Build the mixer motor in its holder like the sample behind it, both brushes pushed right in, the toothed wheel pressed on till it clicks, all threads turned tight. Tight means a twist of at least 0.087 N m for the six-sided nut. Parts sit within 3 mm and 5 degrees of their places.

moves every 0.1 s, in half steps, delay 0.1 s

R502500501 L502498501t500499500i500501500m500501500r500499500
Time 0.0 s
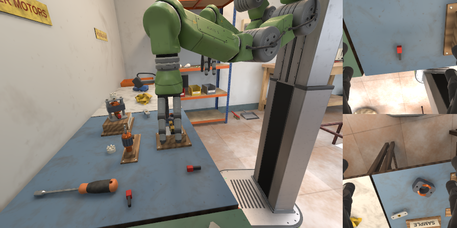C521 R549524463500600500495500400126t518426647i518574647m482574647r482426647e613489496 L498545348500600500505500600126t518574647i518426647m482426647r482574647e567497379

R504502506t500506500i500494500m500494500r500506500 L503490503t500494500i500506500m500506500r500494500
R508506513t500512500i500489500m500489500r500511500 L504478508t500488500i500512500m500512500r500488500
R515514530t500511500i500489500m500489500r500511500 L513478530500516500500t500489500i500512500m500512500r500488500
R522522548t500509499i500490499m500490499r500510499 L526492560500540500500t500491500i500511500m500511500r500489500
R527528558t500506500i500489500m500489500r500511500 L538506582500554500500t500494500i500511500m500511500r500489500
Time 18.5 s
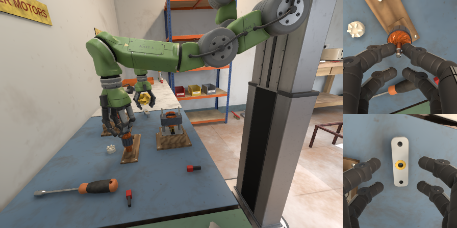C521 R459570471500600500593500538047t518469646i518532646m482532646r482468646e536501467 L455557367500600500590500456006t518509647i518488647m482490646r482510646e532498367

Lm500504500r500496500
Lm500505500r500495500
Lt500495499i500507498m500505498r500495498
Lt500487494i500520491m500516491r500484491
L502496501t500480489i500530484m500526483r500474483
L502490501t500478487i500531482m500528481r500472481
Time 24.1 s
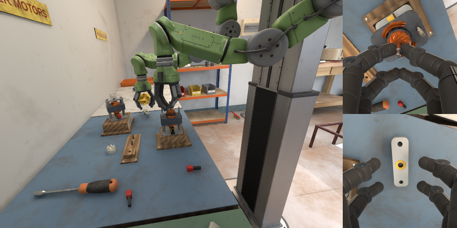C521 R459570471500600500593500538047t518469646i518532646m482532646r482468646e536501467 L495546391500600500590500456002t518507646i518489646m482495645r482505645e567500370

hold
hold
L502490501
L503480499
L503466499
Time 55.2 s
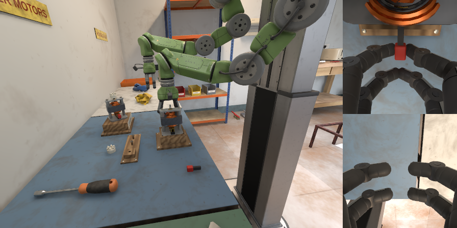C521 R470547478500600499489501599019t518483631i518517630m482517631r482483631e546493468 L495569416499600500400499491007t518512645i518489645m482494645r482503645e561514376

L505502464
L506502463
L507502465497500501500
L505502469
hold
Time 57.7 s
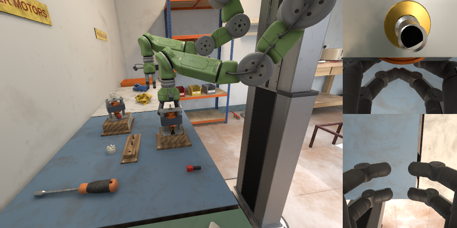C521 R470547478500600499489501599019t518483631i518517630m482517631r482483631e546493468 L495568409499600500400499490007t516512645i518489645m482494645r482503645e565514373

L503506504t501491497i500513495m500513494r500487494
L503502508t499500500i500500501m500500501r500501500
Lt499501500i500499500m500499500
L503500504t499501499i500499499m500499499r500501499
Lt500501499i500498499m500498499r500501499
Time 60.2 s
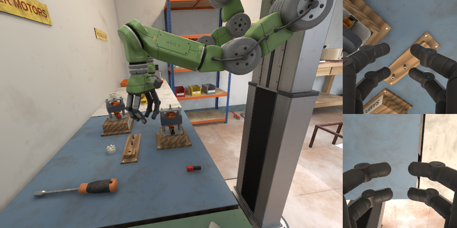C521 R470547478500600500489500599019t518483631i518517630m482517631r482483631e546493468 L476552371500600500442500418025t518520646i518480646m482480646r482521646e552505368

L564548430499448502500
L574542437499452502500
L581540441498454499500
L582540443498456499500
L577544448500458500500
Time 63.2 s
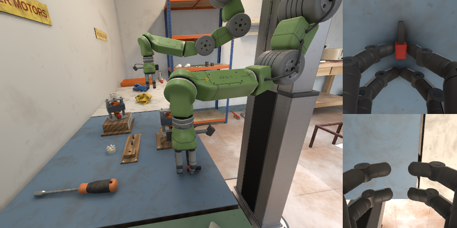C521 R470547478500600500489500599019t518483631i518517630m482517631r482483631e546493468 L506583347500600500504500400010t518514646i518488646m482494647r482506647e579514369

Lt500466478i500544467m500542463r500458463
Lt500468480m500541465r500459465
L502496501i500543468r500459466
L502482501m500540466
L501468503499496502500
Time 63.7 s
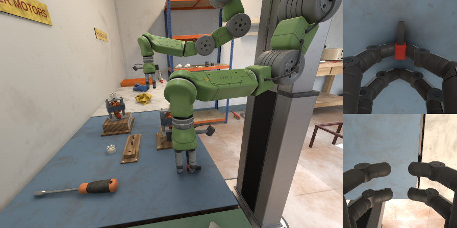C521 R470547477500600500489500599019t518483631i518517630m482517631r482483631e546493468 L506582348500600500504500400007t518511645i518488645m482496645r482505645e580513369

L498460512500474500500
L496458525500448500500
L491464534500426500500
L490474540502414501500
L489480542502408501500
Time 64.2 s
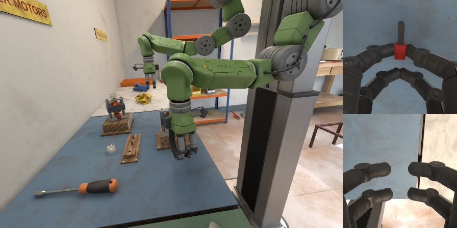C521 R470547478500600500489500599019t518483631i518517630m482517631r482483631e546493468 L504572355500600499552500415007t518511645i518488645m482496645r482505645e580510368

L488480544500406500500
L490480545500406500500
L491480543502408501500
L493484539502410501500
L490488536502418501500
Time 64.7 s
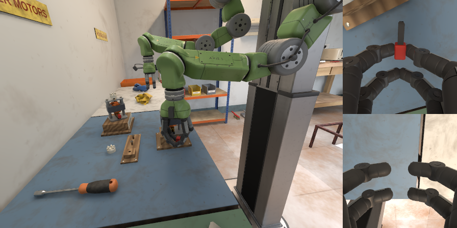C521 R470547478500600500489500599019t518483631i518517630m482517631r482483631e546493468 L501568366500600499599500484007t518511645i518488645m482496645r482505645e578505368

L494500529502446501500
L498512521502476501500
L501512512500492500500
hold
hold
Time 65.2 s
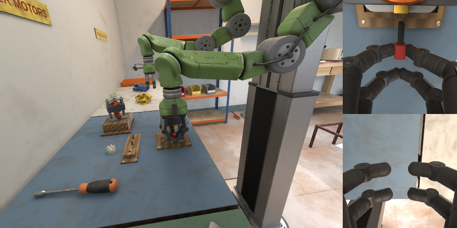C521 R470547478500600500489500599019t518483631i518517630m482517631r482483631e546493468 L499569371500600499600500510007t518511645i518488645m482496645r482505645e576505367

L501498498502500501500
hold
hold
L502500501505498498500
L503502504509496496500
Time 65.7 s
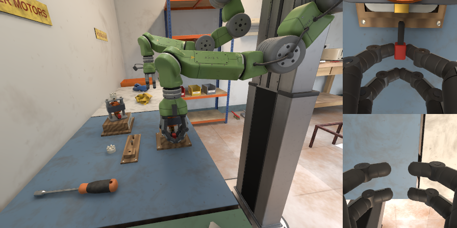C521 R470547478500600500489500599019t518483631i518517630m482517631r482483631e546493468 L499569371500600501599500511007t518511645i518488645m482496645r482505645e576505367

L502500505
L502500505503498499500
hold
hold
hold
L501498503499500502500
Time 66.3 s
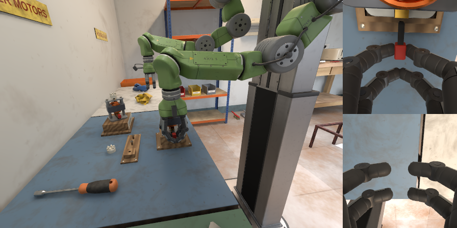C521 R470547478500600500489500599019t518483631i518517630m482517631r482483631e546493468 L500569372502600504599498512007t518511645i518488645m482496645r482505645e576505368

L500498504
L501498507
L501498512
L501498516
L500498518
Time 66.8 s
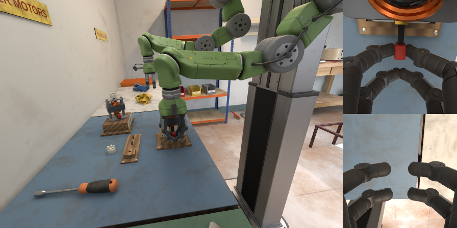C521 R470547477500600500488500599019t518483631i518517630m482517631r482483631e546493468 L499569374501600503599498512007t518511645i518488645m482496645r482505645e575504367

L499500524502500501500t501470481i499544467
L499500529
L499498531
L498498533
L498498533
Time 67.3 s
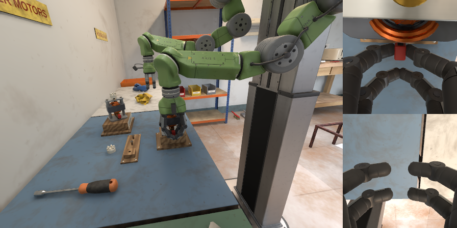C521 R470546477500600500488500599019t518483631i518517630m482517631r482483631e546493468 L499569379501600503599498512007t518511645i518488645m482496645r482505645e575504368

L499498529e495506502
hold
Lt501469480i500543468
hold
hold
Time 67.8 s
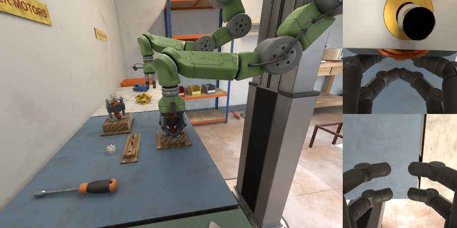C521 R470546477500600500488500599019t518483631i518517630m482517631r482483631e546493468 L499569380501600503599498513007t518511645i518488645m482496645r482505645e574505368

L499498511
L500498504t501476487i500535479m500533477r500467477
L502498501t500491496i500513495m500513494r500487494
L501498498t500501500i500500501m500500501r500500501
L501500498i500499500m500499500r500501500
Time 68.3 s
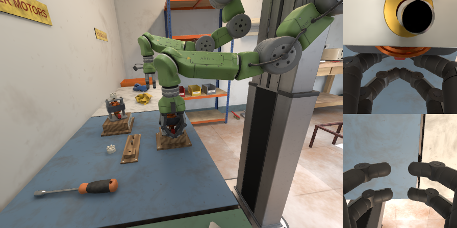C521 R470547478500600500489500599019t518483631i518517630m482517631r482483631e546493468 L499569380501600504599499512010t518513646i518487646m482494646r482506646e574505368

Lt500501499i500499499m500499499r500501499
Lt500501499i500498499m500499498r500501498
Lt500505500i500494500m500494500r500506500
Lt500508501i500493501m500489501r500511501
Lt500506501i500495501m500489501r500511501
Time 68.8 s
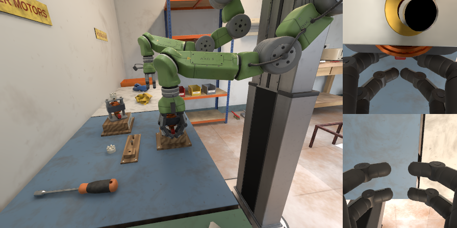C521 R470547478500600500489500599019t518483631i518517630m482517631r482483631e546493468 L498569380501600504599499512021t518519645i518482646m482488646r482512646e574505368

Lt501502501i500499501
Lt501499500 E491503
Lt500498500 E468509
Lm500499500 E440518
E422523
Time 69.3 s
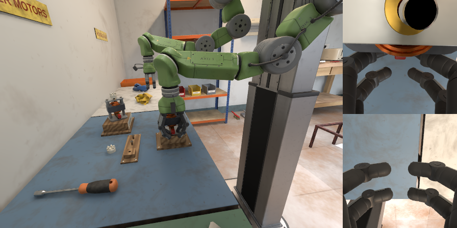C521 R470547478500600500489500599019t518483631i518517630m482517631r482483631e546493468 L499569380501600504599499512023t518520646i518481647m482481646r482519646e575505368

Li500499500 E425522
E448515
hold
hold
hold
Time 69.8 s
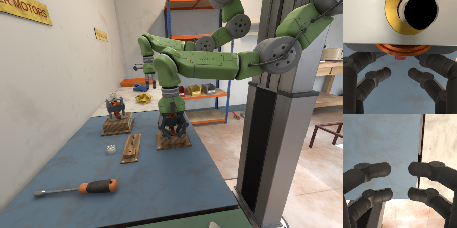C521 R470547478500600500489500599019t518483631i518517630m482517631r482483631e546493468 L499569380501600504599499512024t518519646i518480647m482480646r482519646e575505368

hold
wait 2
L502486498t500504501i500497500m500496501r500504501
L502470496t500509501i500491500m500491501r500509501
L503446494t500510500i500490500m500490500r500510500
L503424494
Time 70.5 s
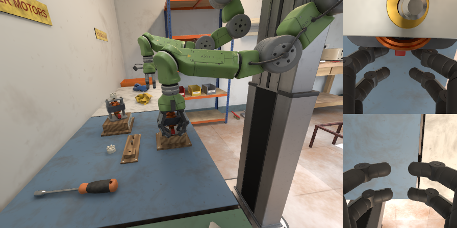C521 R470547478500600500489500599019t518483631i518517630m482517631r482483631e546493468 L499565379501600504599499512035t518525647i518475647m482475647r482525647e575503368

L502414500496500502500
L502418504494500501500r500502500
L501438506494500501500
L502462504496500500500
L500482502
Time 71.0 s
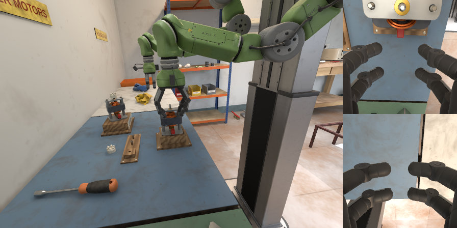C521 R470547478500600500489500599019t518483631i518517630m482517631r482483631e546493468 L499545380499600500599501512045t518530646i518469647m482470646r482530647e574496368

hold
hold
hold
B501500500
B508503500
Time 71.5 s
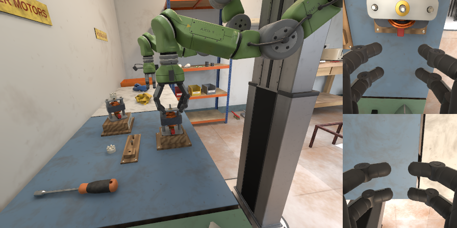C521 R470547478500600500489500599019t518483631i518517630m482517631r482483631e546493468 L498544380500600500599500512045t518530646i518469647m482470646r482530647e573495368

B520507499
B532512498
L491504493 B541515498
B546517498
B544516498
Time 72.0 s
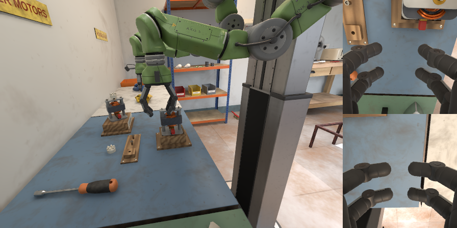C521 R454547470500600500489500599019t518483631i518517630m482517631r482483631e529494460 L482544372500600500599500512045t518530646i518469647m482470646r482530647e556496360

B537513499
B526509499
B512504499
hold
hold
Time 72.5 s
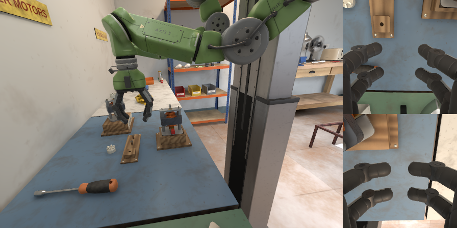C521 R442547465500600500489500599019t518483631i518517630m482517631r482483631e519493455 L470544367500600500599500511045t518530646i518469647m482470646r482530647e546495354

hold
hold
hold
hold
hold
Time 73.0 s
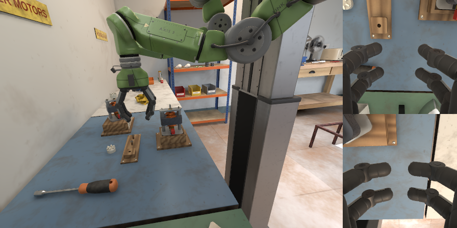C521 R442547465500600500489500599019t518483631i518517630m482517631r482483631e518494455 L470544367500600500599500511045t518530646i518469647m482470646r482530647e545495355

hold
hold
R513502491500494500500 L502498496500510500500
R520512478500488500500 L495502487500524500500
R534524459500478500500 L490504477500544500500
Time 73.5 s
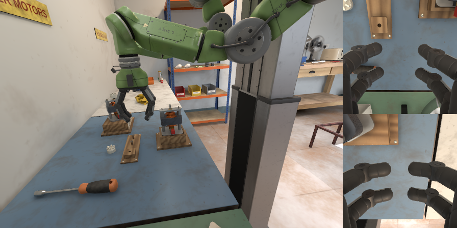C521 R445548463500600500485500599019t518483631i518517630m482517631r482483631e521494455 L470544366500600500600500503045t518530646i518469647m482470646r482530647e545496355

R546532440500468500500 L485504468500562500500
R551538426500460500500 L486506460500574500500
R550542420500458500500 L486506458500578502500
R544544416500456500500 L486504460500576502500
R534544413500454500500 L487504467500570500500
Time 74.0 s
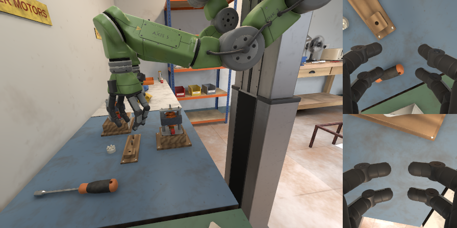C521 R457558444500600501451499587019t518483631i518517630m482517631r482483631e533498452 L466546356500600501581501441045t518530646i518469647m482470646r482530647e541500354

R522544412498456500500 L490502475498552500500
R515546409498456500500 L494502483498532500500
R505544408498456500500 L497500494500514502500
R497542407498456500500
R490538411498460502500 L504500500500500500500
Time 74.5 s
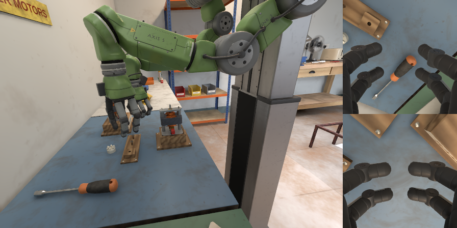C521 R459571419500600501420500560019t518483631i518517630m482517631r482483631e530502449 L464547352499600500562501422045t518530646i518469647m482470646r482530647e539502354

R486534418498464502500
R486524440498474500500
R487514463496484500500
R493506485496492502500
hold
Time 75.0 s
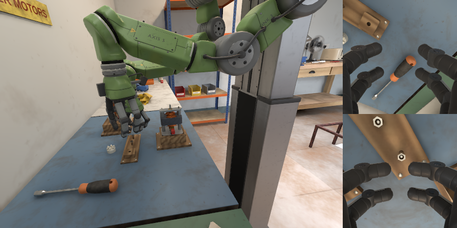C521 R456577405500600500409500541019t518483631i518517630m482517631r482483631e522503444 L464547352500600500562500422045t518530646i518469647m482470646r482530647e539502354

R502498500500500500500
hold
hold
hold
hold
hold
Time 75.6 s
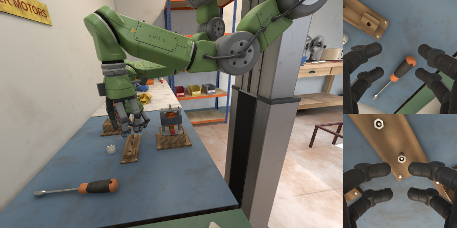C521 R456577405500600500409500541019t518483631i518517630m482517631r482483631e522503444 L464547352500600500562500422045t518530646i518469647m482470646r482530647e539502354

R500500502
hold
hold
hold
R500506500
R498516498
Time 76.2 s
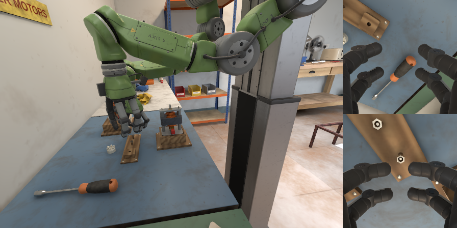C521 R456578405500600500409500541019t518483631i518517630m482517631r482483631e522503443 L464547352500600500562500422045t518530646i518469647m482470646r482530647e539502354

R498522498
R498526500
R500520500
R502514500
R502506500
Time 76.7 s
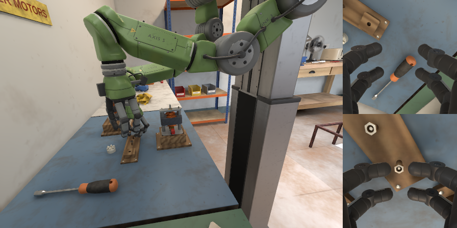C521 R455583405500600500409500541019t518483631i518517630m482517631r482483631e520505443 L464547352500600500562500422045t518530646i518469647m482470646r482530647e539502354

hold
hold
Rt500503500i500498501m500497500r500503500
Rt500505500i500496501m500495500r500505500
Ri500495500m500495500r500505500
Rt500504500i500495500m500495500r500505500
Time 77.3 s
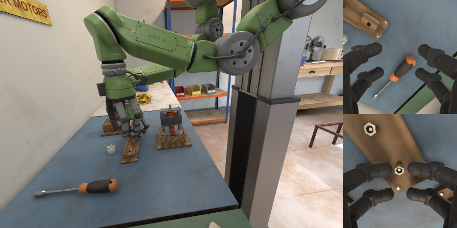C521 R455584405500600500409500541013t518486631i518515631m482514631r482486631e521505443 L464547352500600500562500422045t518530646i518469647m482470646r482530647e539502354

Rt500503500i500495500m500495500r500505500
Rt500503500i500495500m500495500r500505500
Rt500498500i500500499m500495500r500505500
Rt500500499i500498498m500499499r500501499
Rt500503498i500495497m500497498r500503498
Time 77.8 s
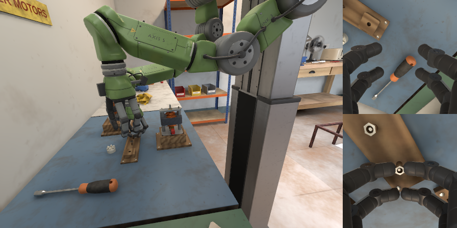C521 R455584405500600500409500541008t518488631i518512631m482507631r482493631e521505443 L464547352500600500562500422045t518530646i518469647m482470646r482530647e539502354

Rt500505497i500493497m500495496r500505496
hold
Rt500505497i500493497r500505497
Rt500505498
hold
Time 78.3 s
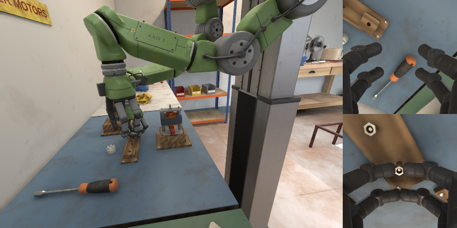C521 R455584405500600500409500541006t518489630i518511630m482506629r482494629e521505443 L464547352500600500562500422045t518530646i518469647m482470646r482530647e539502354

Rt500504498
hold
hold
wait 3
R502490500
R502478500
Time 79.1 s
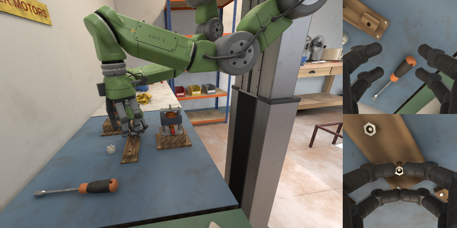C521 R455583405500600500409500541005t518489630i518511631m482506629r482494629e521505443 L464547352500600500562500422045t518530646i518469647m482470646r482530647e539502354

R500458500
R504442502
R525432514
R548428529
R568436541
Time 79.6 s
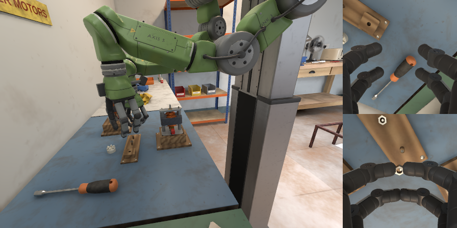C521 R460568407500600500409500541005t518489630i518511631m482506629r482494629e527501447 L464547352500600501562500422045t518530646i518469647m482470646r482530647e539502354

R582448546
R588454543
R592454531
R594454509e562484546
R594454487e544502544 Le500500500
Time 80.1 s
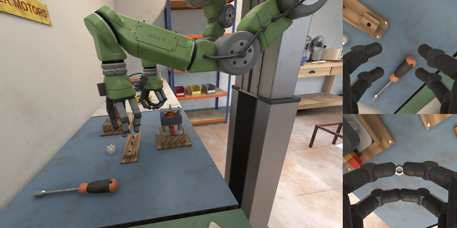C521 R483554416499600499409499541005t518489630i518511631m482506629r482494629e547496459 L464547352500600500562500422045t518530646i518469647m482470646r482530647e539502354

R590458466
R585458452500500498500
R581464447
R573476451
R547498466
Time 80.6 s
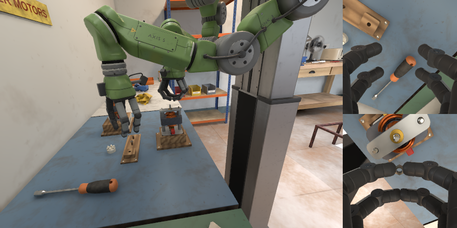C521 R505544404499600500409499541005t518489630i518511631m482506629r482494629e547495468 L464547352500600500562500422045t518530646i518469647m482470646r482530647e539502354

R524518484
R509518495
hold
hold
hold
R501506494
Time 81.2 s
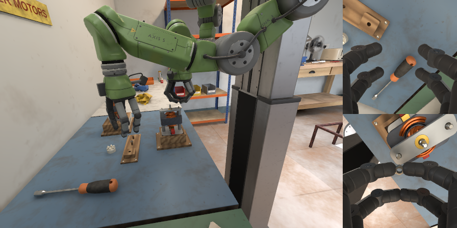C521 R508547402500600500409500541005t518489630i518511631m482506629r482494629e546496468 L464547352500600500562500422045t518530646i518469647m482470646r482530647e539502354

R497512490
R497514492
R500516496
R502514498
R502510500
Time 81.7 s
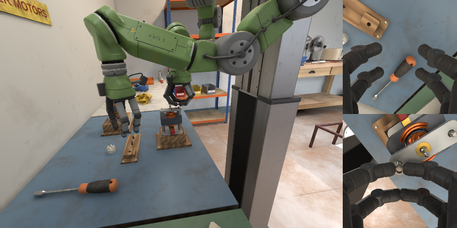C521 R507550400500600500409500541005t518489630i518511631m482506629r482494629e545498466 L464547352500600500562500422045t518530646i518469647m482470646r482530647e539502354

R502508502
R500506500
R500504500
hold
hold
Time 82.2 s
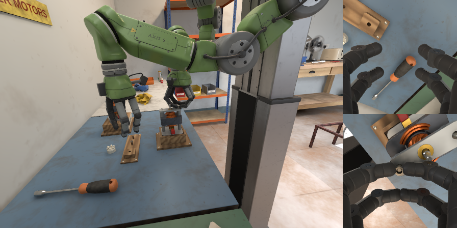C521 R507552400500600499409500541005t518489630i518510630m482506629r482494629e546499467 L464547352500600500562500422045t518530646i518469647m482470646r482530647e539502354

R508504497500548500500t500507496i500490496m500492496r500508496
R515504493502598498500t500510494i500486493m500488493r500512493
R515504489502618498500
R511502485500620498500
R508502483500620500500r500512492
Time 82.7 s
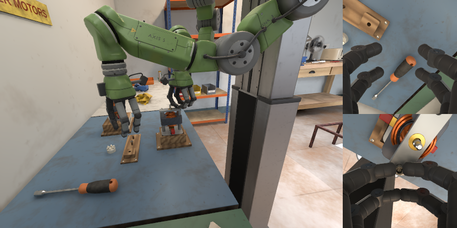C521 R509552399500600500454500589004t518490630i518510630m482506629r482494629e544503466 L464547352500600500562500422045t518530646i518469647m482470646r482530647e539502354

R506502482500618500500
R502502482500618498500
R498502484500616498500
R493502487500600498500
R493502491500578500500t500507496i500489495m500491494r500509494
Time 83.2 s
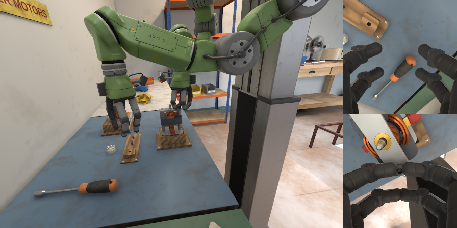C521 R509552394500600500556500583004t518490630i518510630m482506629r482494629e541509461 L464547352500600500562500422045t518530646i518469647m482470646r482530647e539502354

R497502494500552500500t500502499i500496499m500497498r500503498
R498502496500530500500t500499500i500500501m500501500r500499500
R500502498500514498500t500499500i500501500
R502502500500496498500t500498500i500502500m500502500r500498500
R507500507500452500500t500498500i500502500m500502500r500498500 Le498508500
